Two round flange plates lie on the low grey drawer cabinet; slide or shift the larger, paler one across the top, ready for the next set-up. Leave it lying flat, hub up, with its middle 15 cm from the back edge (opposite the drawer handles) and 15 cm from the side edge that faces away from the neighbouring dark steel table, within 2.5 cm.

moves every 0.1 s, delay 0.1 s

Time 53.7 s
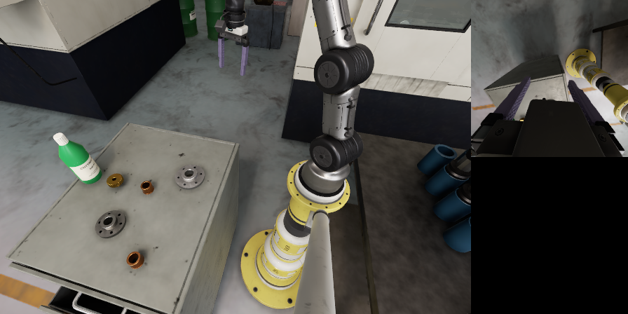C548 R495598438495600499583504445080e535517379

hold
R499501500
R497503499501498500500
R493507497502495501500
R489511495503492502500
R484516494504490502500
R480519491506487502500
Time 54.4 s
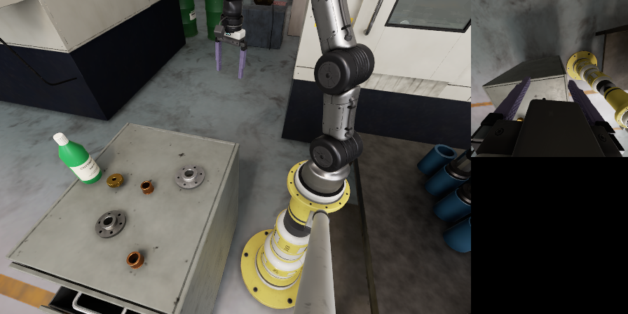C548 R492601437493600501587506451080e534517378

R477523487507484503500
R475526484508481503500
R474528480509479503500e493506489
R473529476509477504500e494507487
R473530472510476505500e494506487
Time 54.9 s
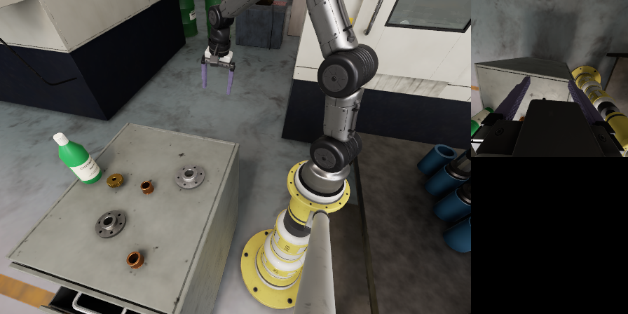C548 R477616427485598513598516488080e529520372

R474531468511475505500e493506486
R476530464512473505500e494507485
R480528461512473505500e495507484
R483527458513473505500e496508484
R487525457513473505500e497509484
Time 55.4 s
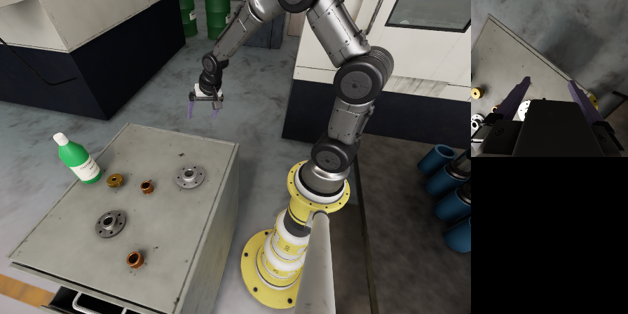C548 R465633408468592523589521541080e526524363

R491522457512474505500e498509485
R494519457512476505500e499509485
R497516457512477506500
R500513459511478505500
R502511463510480505500
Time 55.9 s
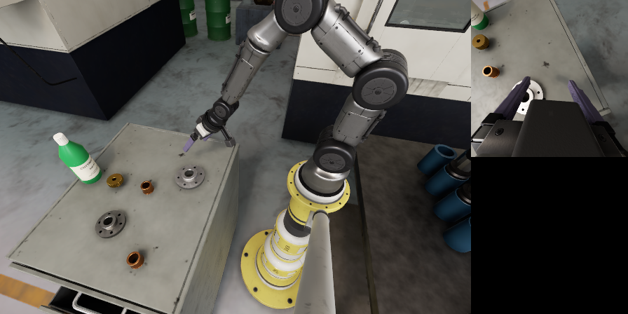C548 R461644384448582524557513581080e525529355

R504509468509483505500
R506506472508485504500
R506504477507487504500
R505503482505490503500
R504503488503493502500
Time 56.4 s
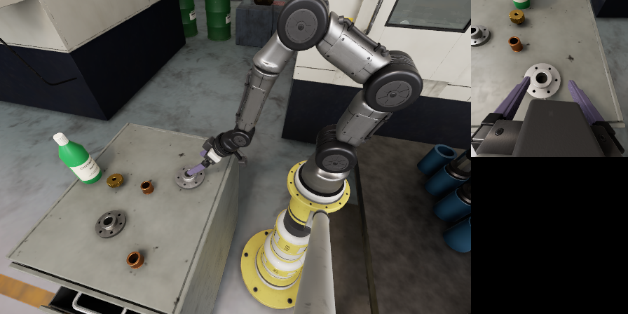C548 R464648369435574519530502595080e525532350

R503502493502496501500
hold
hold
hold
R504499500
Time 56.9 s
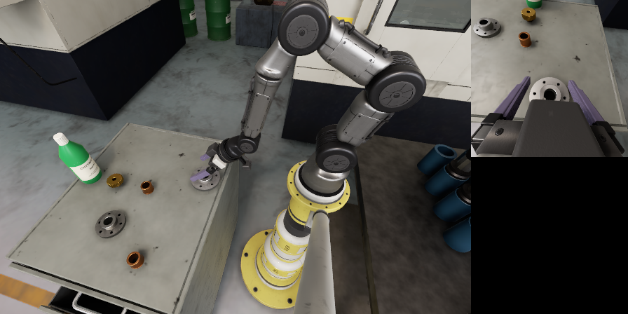C548 R465649366433572518525500597080e525533350

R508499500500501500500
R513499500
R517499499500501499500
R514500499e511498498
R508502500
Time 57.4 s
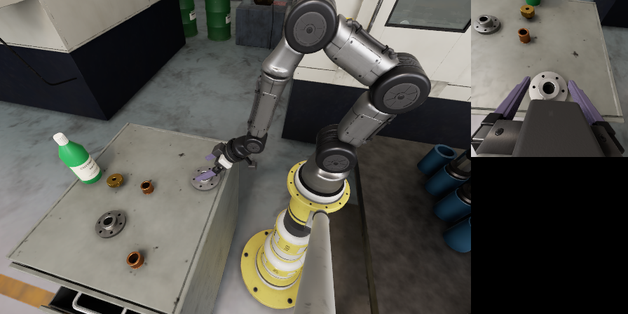C548 R472648366434573519527500596080e530532349

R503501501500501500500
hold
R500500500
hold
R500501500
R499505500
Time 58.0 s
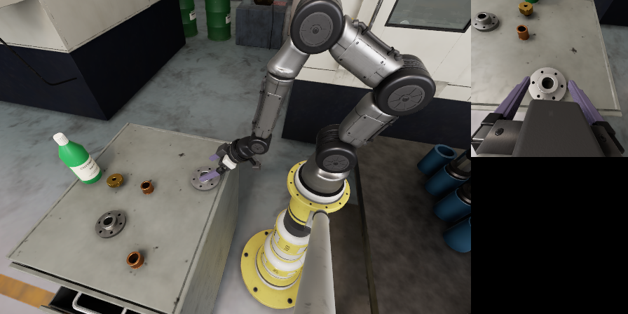C548 R473649366434573519528500596080e530532349

R497510499
R495517500500499500500
R493521501
R493517501
R495510501
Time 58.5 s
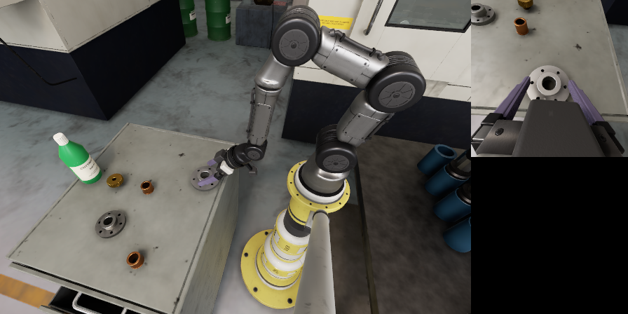C548 R470657366434573519527500596080e522539351

R498505500
hold
R500500500
R500500500500500500460
R500500500500500500460
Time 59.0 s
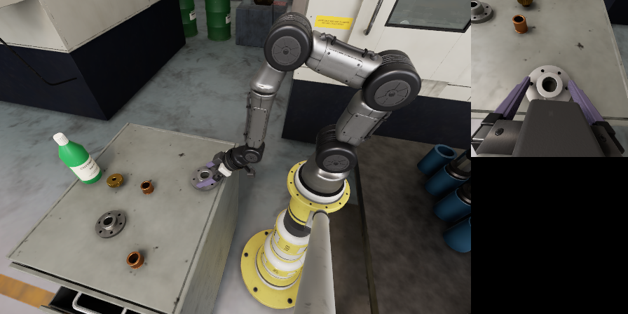C548 R469658366434573519527500596071e521541352

R500500500500500500460
R500500500500500500460
R500500500500500500490
R500500500500500500490
R500500500500500500490
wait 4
R499496501
R496492502
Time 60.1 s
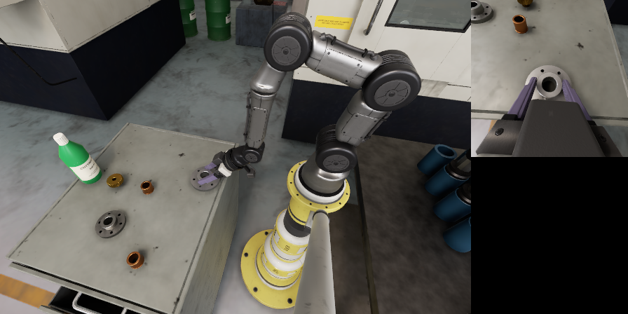C548 R469658366434573519527500596054e521541352

R486488506
R477488510500501500500
R467491514500502500500
R459495517
R456498519500501501500
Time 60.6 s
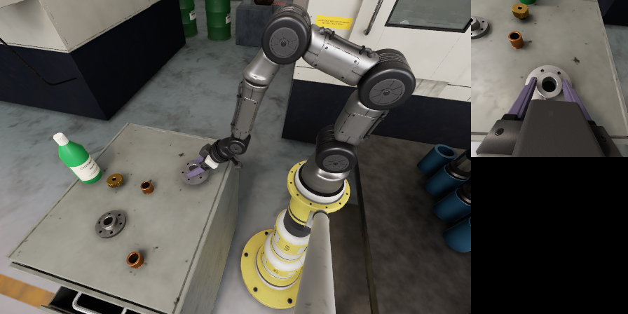C548 R455654372435573520528500596054e518538353

R455499520500502501500
R455499520
R455498520500501500500
R455499520500501500500
R454499519
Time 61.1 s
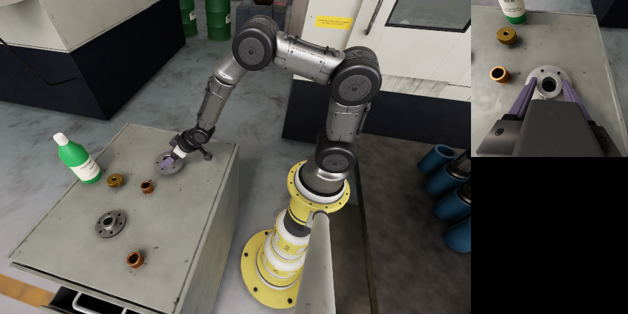C548 R432654383435573521531500595054e508543358

R455499519500501501500
R456499519
R460501518
R465502515500501500500
R474506511
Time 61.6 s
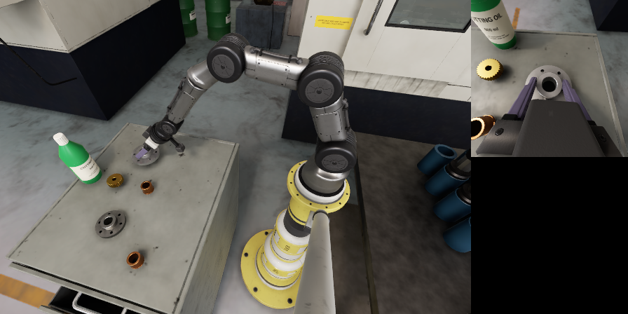C548 R408655393436573521532500595054e495553363

R483508507
R492508504501500501500
R497506502
hold
hold
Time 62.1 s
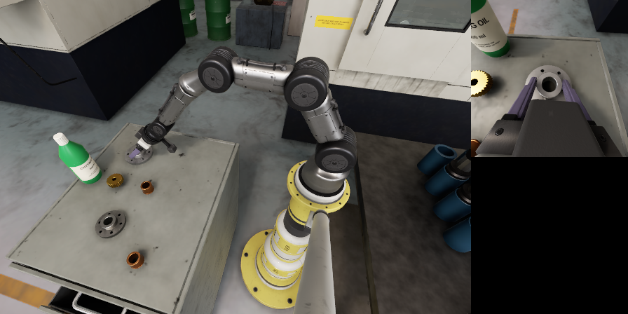C548 R401658396435573522533500595054e489560365

hold
R500502500500500500526
hold
hold
R501500499
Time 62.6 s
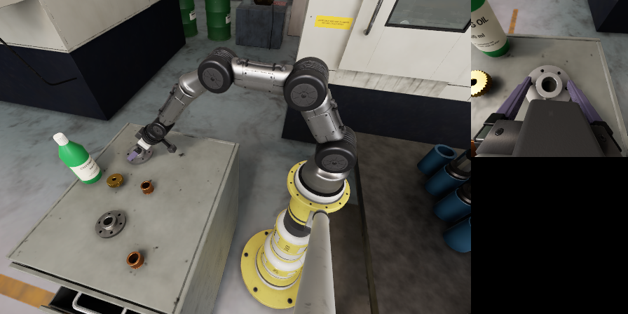C548 R401659396435573522533500595080e489560365

R502498499
R503494499
R507487498
R512480496
R517473494
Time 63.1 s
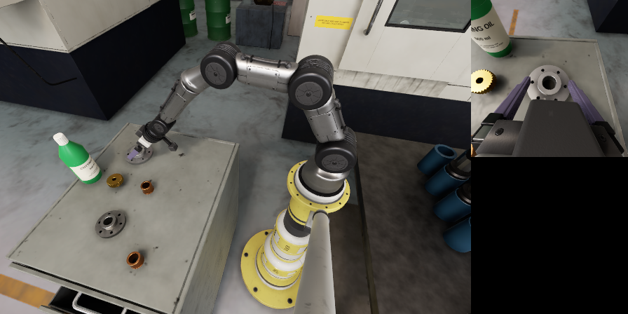C548 R404653395435573522533500595080e493555364

R522468492
R524469492
R522474492
R517480494
R511488496
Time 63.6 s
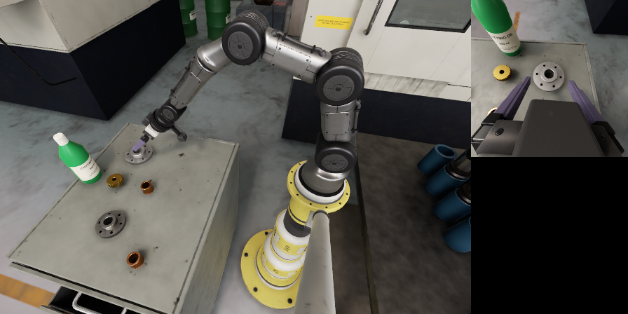C548 R415639391435573523533500595080e503542360

R506494498
R503498499
hold
hold
hold
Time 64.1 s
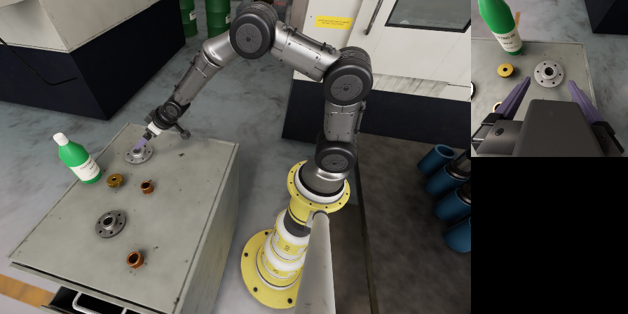C548 R418636390435573522533500595080e507539359

hold
hold
hold
hold
hold
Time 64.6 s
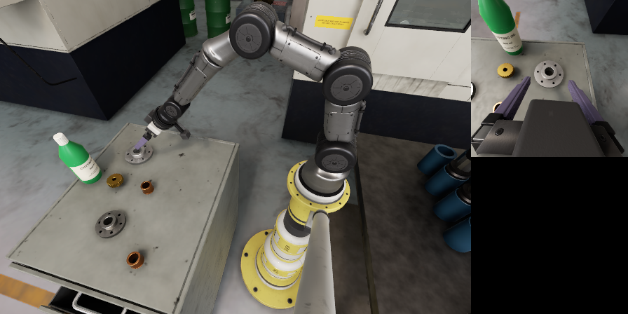C548 R418636390435573522533500595080e507539359

done
